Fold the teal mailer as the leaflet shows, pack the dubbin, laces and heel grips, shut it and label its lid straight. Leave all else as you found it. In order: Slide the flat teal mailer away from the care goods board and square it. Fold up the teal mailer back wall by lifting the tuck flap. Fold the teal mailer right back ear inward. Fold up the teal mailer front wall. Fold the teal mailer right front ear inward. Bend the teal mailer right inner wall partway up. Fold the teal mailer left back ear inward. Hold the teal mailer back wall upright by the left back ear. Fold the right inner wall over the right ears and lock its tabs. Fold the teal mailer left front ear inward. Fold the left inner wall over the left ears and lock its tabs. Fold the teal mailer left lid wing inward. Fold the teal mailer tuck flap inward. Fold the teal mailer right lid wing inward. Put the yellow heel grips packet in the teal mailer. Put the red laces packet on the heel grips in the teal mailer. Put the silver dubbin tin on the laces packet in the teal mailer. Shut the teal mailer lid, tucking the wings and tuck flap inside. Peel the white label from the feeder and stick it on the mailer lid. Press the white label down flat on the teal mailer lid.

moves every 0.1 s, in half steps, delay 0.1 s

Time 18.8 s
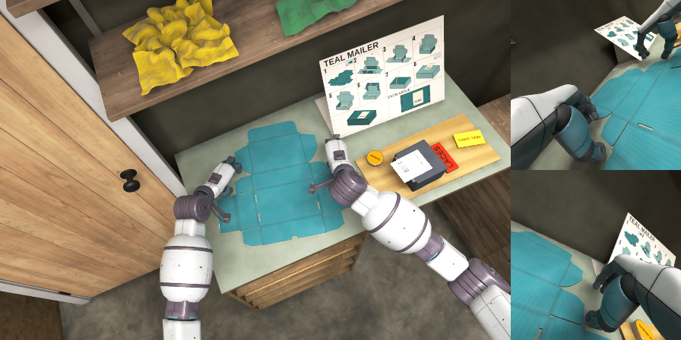C564 R519792391500595531500469595051t520525653i530596655m506596654e610785284 L437793375510595529467531411052t519476653i530405654m506404654e415758224

R479504462t501490501 L486506461t504506500
R475506460500498500500t502490500 L478506459500498500500t503507500
R471506456t502489500 L475506453t502507501
R468506448 L468506443t501508501
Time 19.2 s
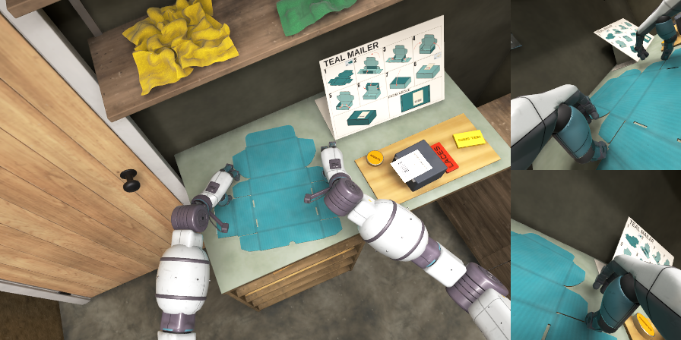C564 R514792382499595531500469595054t520521653i530596655m506596654e608788281 L433793366510595530468531411052t523477653i530405654m506404654e411758216

R461506437t503490501e485514481 L462506433498498499500t500508501
R457508431499498497500e483516480 L460506425t499509501
R454508427e481516477 L458506420501498498500
R453508426500498500500e489508487 L456506419501498498500t498508500
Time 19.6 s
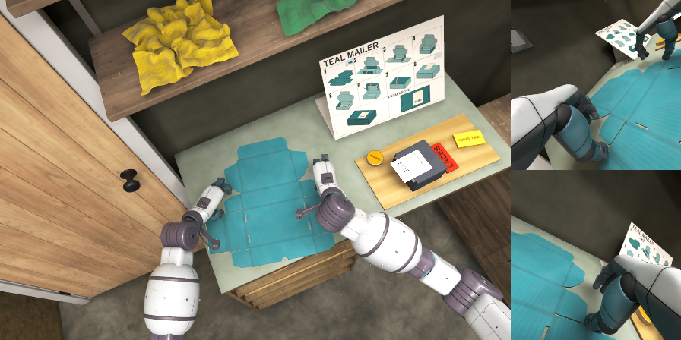C564 R506792368499595531498469595055t521521653i530596655m506596654e605791277 L425793351510595530469532410054t523479653i530405654m506404654e405756201

R453508426500498500500e497498501 L454508420
R455508430t503491500e492502498 L456508423498498499500t498508500
R460508434498498499500e481510488 L461508431t498508500
R461510440e478514482 L465508437
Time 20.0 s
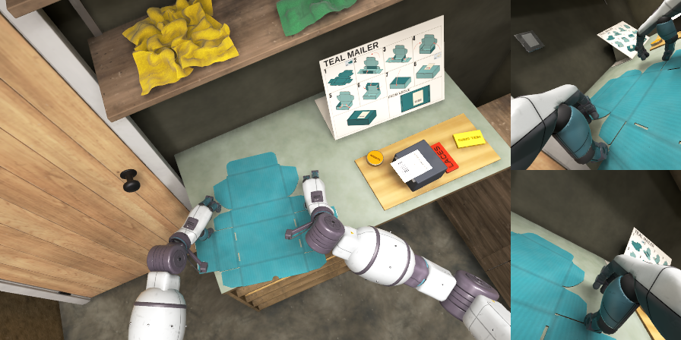C564 R499792356499595531497469595055t521520653i530596655m506596654e602791277 L418793338510595530471531410055t522480653i530405654m506404654e399750186

R468508450500498500500 L469508446500500500500t498508500
R472508459 L474508455
R477508466t503492501 L479508462t498507501
R482508473t502493501 L484508469500500500500
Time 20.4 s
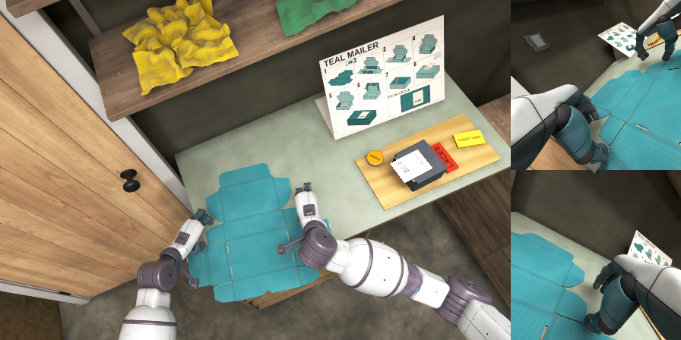C564 R493792347498595531496469595057t522519653i530596655m506596654e599793274 L412793327509595530471531410058t522482653i530405654m506404654e397746176

R489508483 L489506481t498505501
Rt501494501 Lt499502500
L497500501t500496499
Lt501494499
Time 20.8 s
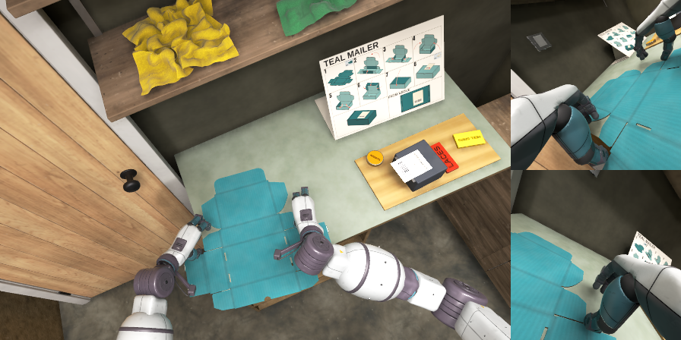C564 R492792346498595531496469595056t522520654i530596655m506596654e597794273 L411794326509595530471532410061t520485654i530405654m506404654e396745174

hold
Rt501493500 Lt501497500
L498502499
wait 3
R503490504502484496500t500498500i500496500m500497500 L486476513507508495500t500497500i500503500m500503500
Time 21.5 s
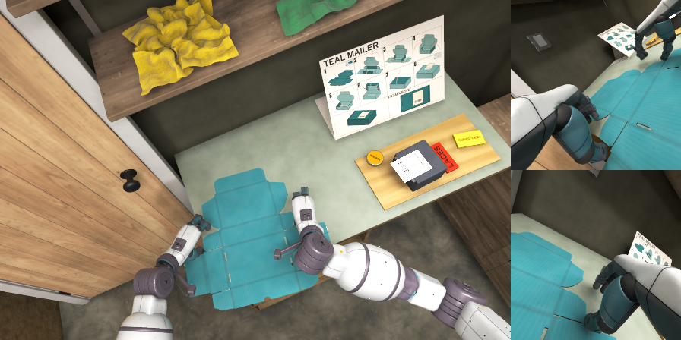C564 R492792346498595531496469595056t522520653i530596655m506596654e597794273 L411794326509595530471532410055t521480653i530405654m506404654e396745174

R504472502505468494500t500499500i500493500m500493500 L475454527514518491500t500493500i500507500m500507500
R495462479507460495500i500490500m500490500e549482527 L471452552517522489500t500490500i500510500m500509500
R477470445507460495500i500494500m500490500e535488516 L479470572517522489500t500498500i500501500m500501500
R465482424505462494500i500494500m500495500e524496506 L482484587517520489500t501489498i500506499m500503499
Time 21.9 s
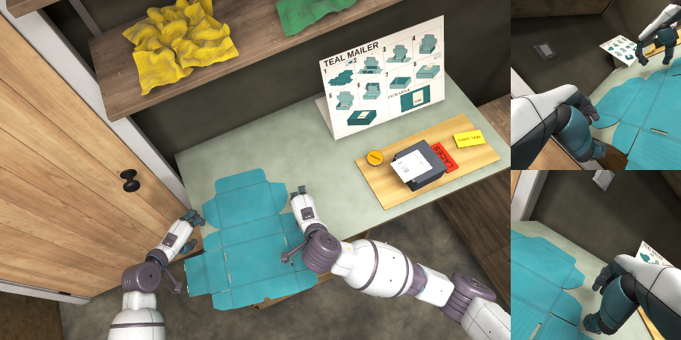C564 R491787343495594534475466591049t522518653i530588655m506588654e605791277 L407786333519591537463541417040t521473653i530412655m506412654e400751184

R460490416505462496500t500504500i500498500m499500500e518500500 L485490591516520490500t500499500i500502500m500502500
R463498418505460496500t500513498i500492498m500498499 L493500593516520490500t500497500i500504500m500504500
R468500423505460496500t499504500i500499500m500498500 L502504596518520491500m500504501
R470502424505460496500t499503500m500498500 L514510595518520491500t500493499i500504499m500502500
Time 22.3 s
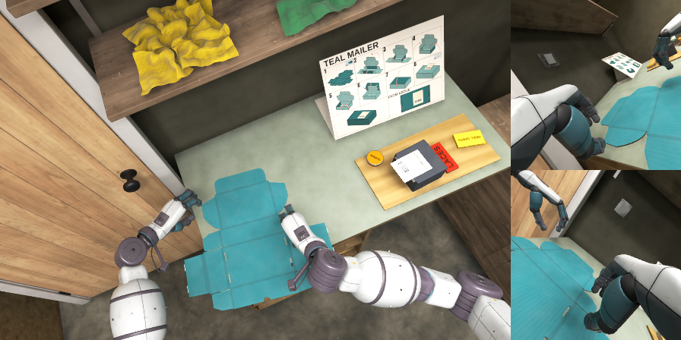C564 R482785325489593536448464577035t522527652i530581654m506584654e609791277 L405784354534583545454556431034t522469653i530415654m506414654e409759209

R468502423505460496500t500503501e516492508 L525516592518520491500t500501500i500501500
R467502420505460494500e513490514 L541530577516520490500t500497500i500502500m500501500
R467502420504460493500t500506500e509488514 L549540561515520492500t500502501i500499501
R469504421503460495500t500505499i500497499m500499500e508488515 L534532534509512496500
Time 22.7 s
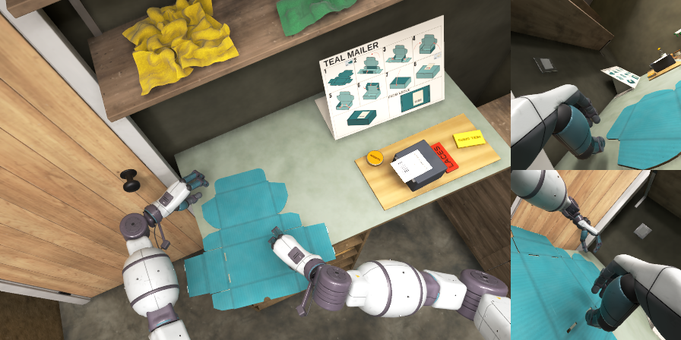C564 R476785311484592537430463561034t522529653i530583655m506583654e611789279 L412788370545575548450566444030t522467653i530417654m506416654e422758235

R469504425503460495500t501513497i500492498m500496499 L514510512
R468508427505460496500t500501500i500499500m500501500 L499502497t500501500
R466510426505460496500t500504500i500498500m500499500
R467520429503460495500t499495502i500505501m500502501 L498502499500500500500
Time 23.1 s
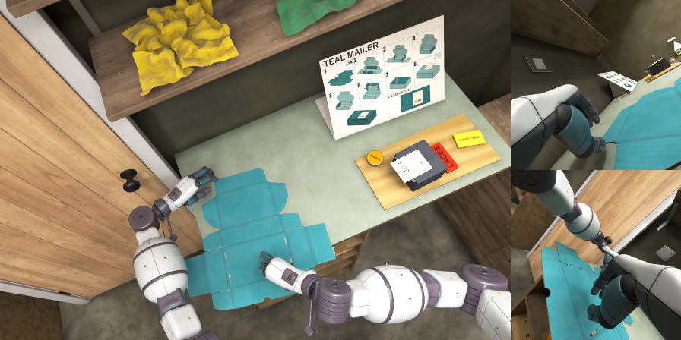C564 R469786296478591535415465538024t522536652i530579654m506582654e611787282 L415790372548573549449568448031t521468653i530416655m506416654e424757237

R469526439503462495500
R479530462502476496500
R492530485t500499500
R499528497e511502497
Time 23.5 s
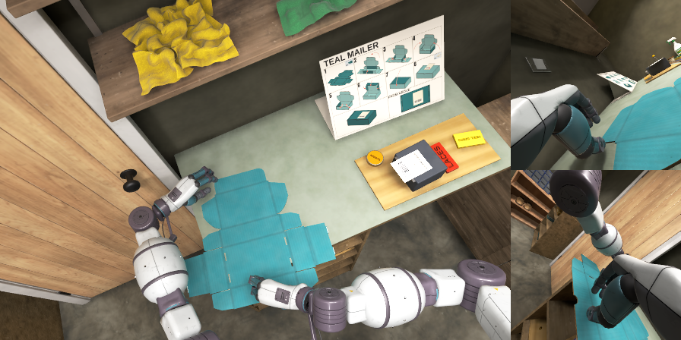C564 R464792285474591532407467519029t521533654i530583655m506583655e611786284 L415790372548573549449568448032t521468653i530416655m506416654e424757238

R500526500
R500518500
R500510500t500499500
hold
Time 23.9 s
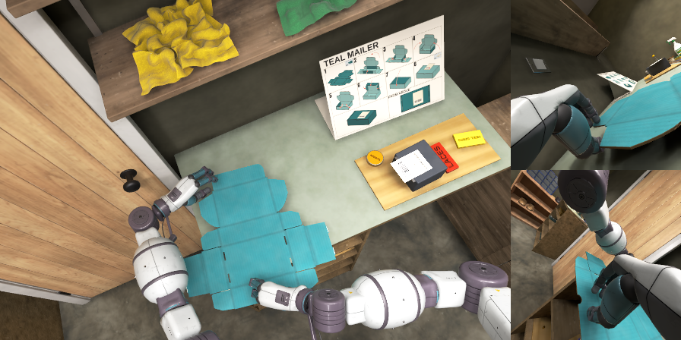C564 R464795285474591532407467519029t521534653i530583655m506583655e612786283 L415790372548573549449568448032t521468653i530416655m506416654e424757238

Lm500499500
Rt501498500
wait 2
L502498501
Rt501498501
hold
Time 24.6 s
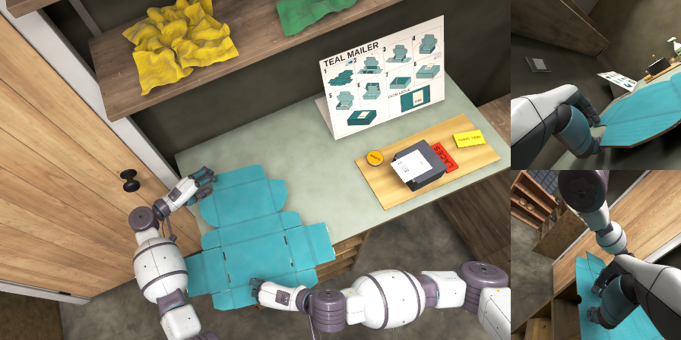C564 R464795285474591532407467519029t521533653i530583655m506583655e612786283 L416790372548573549449568448032t521468653i530416655m506415654e424757238

Rt501498501
hold
Rt501497500 L509500505
L527500509
L540496514503500499500
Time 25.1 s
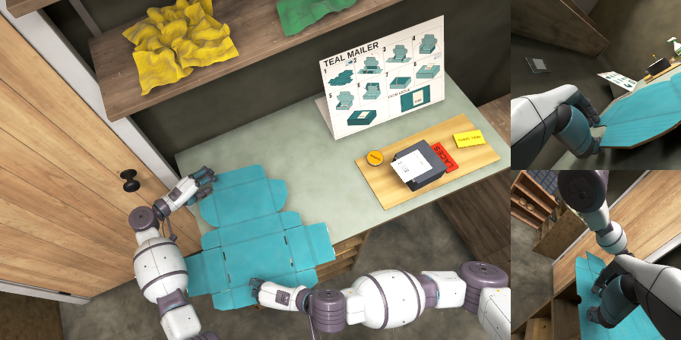C564 R464795285474591532407467519030t522533653i530583655m506583655e612786283 L417790373548573549449568448032t521468653i530416655m506415654e424758237

L543492513507500495500
R497488501503496499500t500495500i500504500m500504500 L532482508510500489500m500501500
R492466503512490495500t499491500i500507500m500508500 L515470501514500487500e505514491
R494452512520484492500t499487500i500510500m500510500 L504468497513500489500
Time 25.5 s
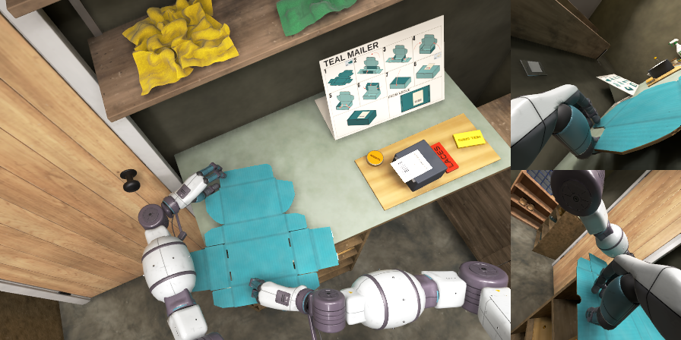C564 R464794285474591532407467517035t523529653i530585655m506585655e611784286 L424787375551568552452573451032t521468653i530416655m506416654e427762236

R502456526524480488500t499486500i500511500m500511500 L499484497
R516468547528476485500t500494500
R526478567530476486500t500499500
R534494583530476486500t500502500
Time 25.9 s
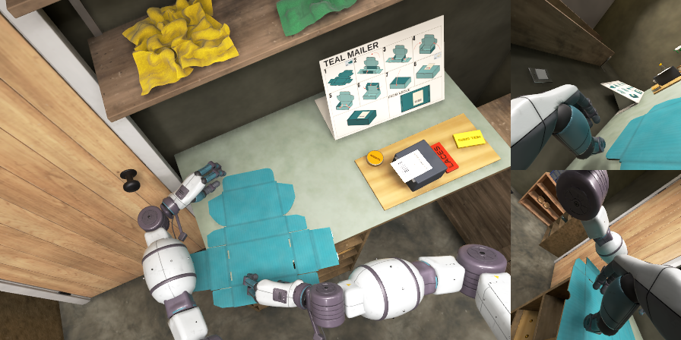C564 R466785294476585547403476495060t521517653i530597655m506597655e612772298 L424783375554564555455577454032t521468653i530416655m506416654e426762236

R533510589528476485500e553424554
R529520584528476485500t500501500
R522528567528476485500
R514536543522482489500
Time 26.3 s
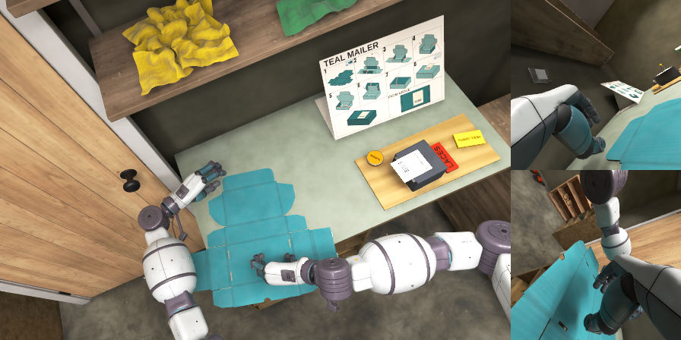C564 R472788311475576560404489474058t521518653i530597655m506597655e622759307 L425784375554564555455577454032t521468653i530416655m506416654e427762236

R505538521512490495500
R501540503 Lm500499500
R501540498
R500530500 L505476496500502500500t500503500i500497500m500497500
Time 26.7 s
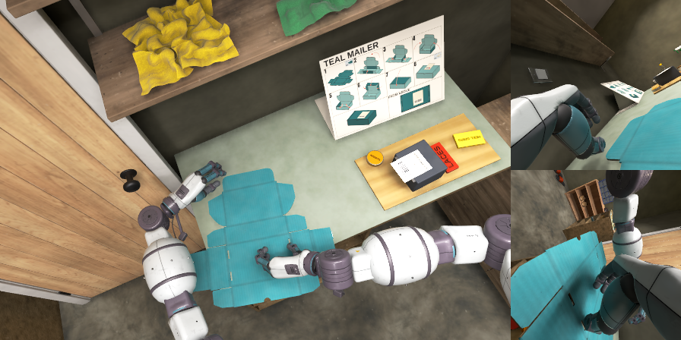C564 R472794314474573563405493470058t520518653i529597654m506597655e623759306 L425784375554564555455577454032t521468653i530416655m506416654e427762236

R502526501 L511434492500506500500t500507500i500493500m500494500
L515400483499506502500t500510500i500490500m500491500
Rt505500501 L516390472496504503500t500510500i500489500m500489500e458486456
Rt506500501 L519398458495502504500t500507500i500493500e452488441
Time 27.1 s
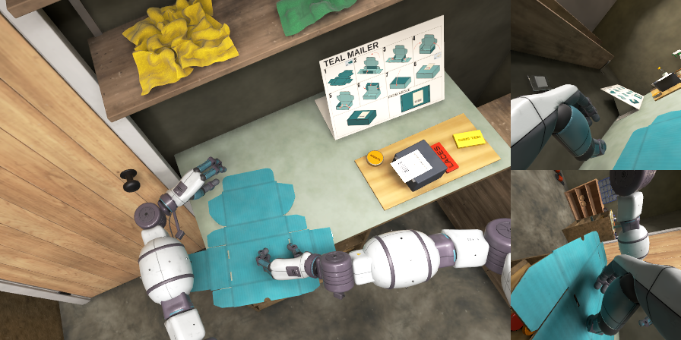C564 R473795313474573563405492470058t517519653i527597654m506597655e624760305 L427769372554565553453576455047t521476653i530408655m506408654e421761230

Rt507500501i503500501 L519402447495502504500m500496500e452486437
Rt508500501i504500501 L521416437494500504500e453486431
Rt509500501 L521424430494500504500e453484426
Rt510500501 L522434422495502506500e454480423
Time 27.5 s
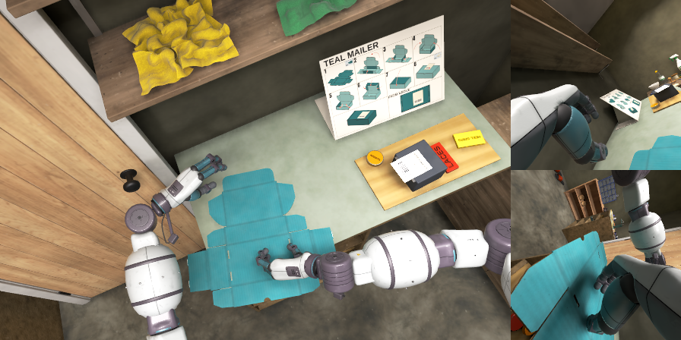C564 R473795313474573564405492470058t518519653i528597655m506597655e624761305 L432748358551570550450572452058t521481653i530403655m506403654e411757216

R498524504t510500500i505500500 L523446415493502505500e454476418
Rt511500500 L524454409491502509500
Ri505500500 L525466407487502511500
Rt511501501i505501501 L528476406486502513500
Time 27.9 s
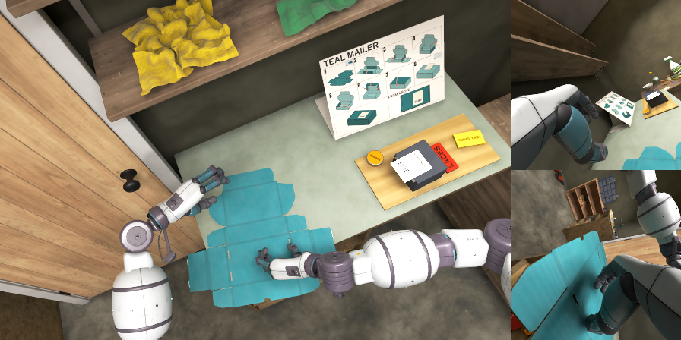C564 R472794314474572564405492470058t519518653i529597654m506597655e624760305 L437739339546576545444564447058t521481653i530403655m506403654e401751198

L529492405485500512500e461450410
Ri505501501 L531504401485500512500e464446405
Rt511501500 L529512400485502512500e467440407
L528522402485502512500
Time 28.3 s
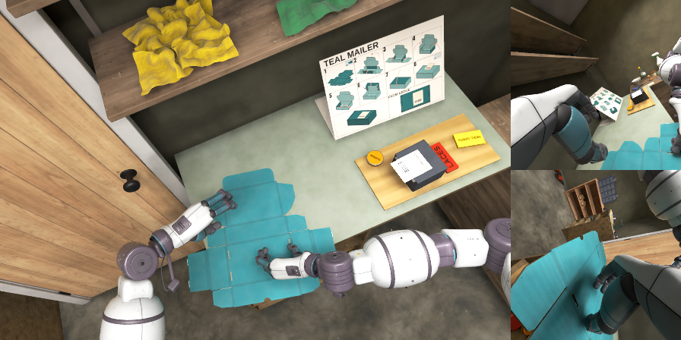C564 R472794314474572564405492470058t520518653i530597655m506597655e624760305 L444739318538585537439553441058t521481653i530403655m506403654e394740179

Rt511501500 L526530405486502513500
Rt511501500 L524540414487502511500
Rt512501500 L520544427487502511500
L511536452489502508500
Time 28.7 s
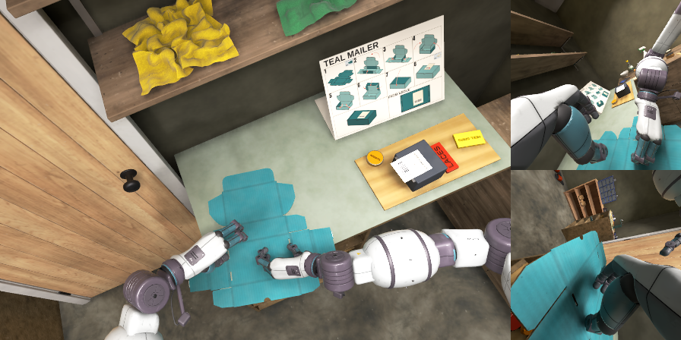C564 R472794314473572564405491470058t520518653i530597655m506597655e624760305 L449746299530591530434542437058t521481653i530403655m506403654e390727162

L504518479
Rt512502500
hold
Ri504502500
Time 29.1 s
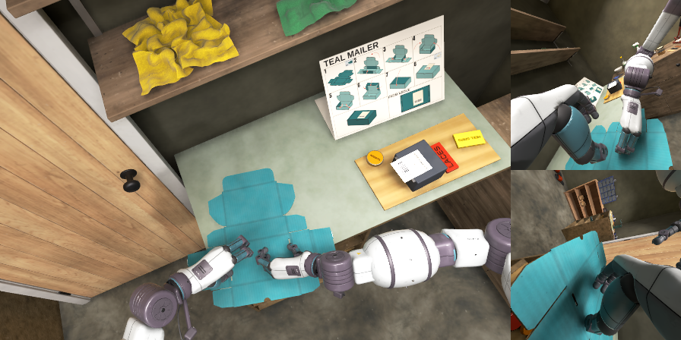C564 R472794314473572564405491469058t521518653i530597655m506597655e624760305 L450748296528592527433539437058t521481653i530403655m506403654e390725159

Rt512502501
Ri503502500 L496502503
R500528500 L494504504
L493504505
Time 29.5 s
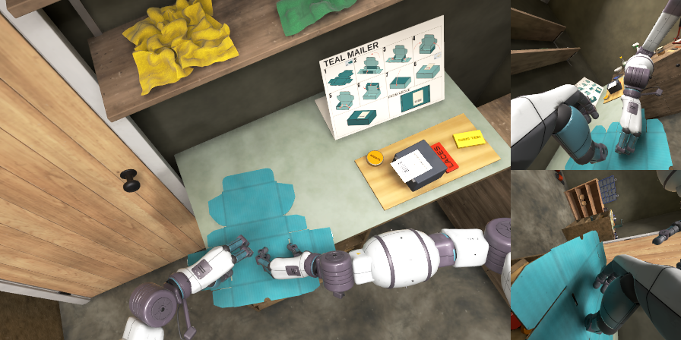C564 R473794314474572564405492470058t521519653i530597654m506597655e623760306 L450748296528592527433539437058t521481653i530403655m506403654e390725159

Rt513502500
Ri503501501
hold
L496500507
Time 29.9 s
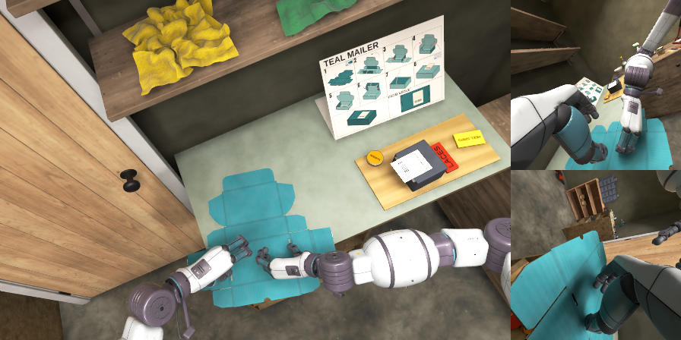C564 R473794314474572564405492470058t521519653i530597655m506597655e623760306 L449748296528592527433539437058t521481653i530403655m506403654e390725160

L486484536502500496500
L474468572505500494500e508550572
L466460597505502494500e511558600
Ri502501500 L465462603505502494500e516550609
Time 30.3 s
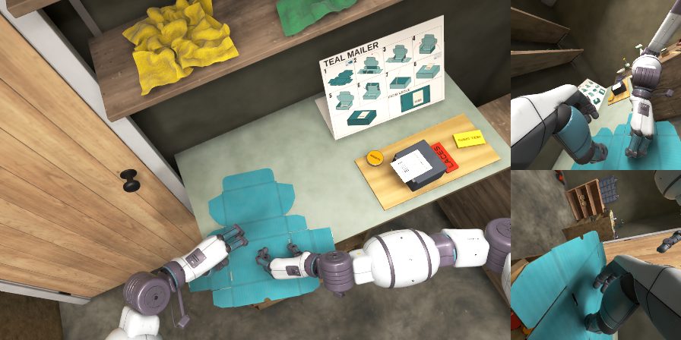C564 R473794314473572564405492469058t521519653i530597655m506597655e624760306 L446743308531590529434543439058t521481653i530403655m506403654e391733172

Rt513502500 L465470603505500494500e518544608
L465480603505500494500e522536606
L464496605507500495500e526532603
Ri503501501 L463506607507500495500e530528599
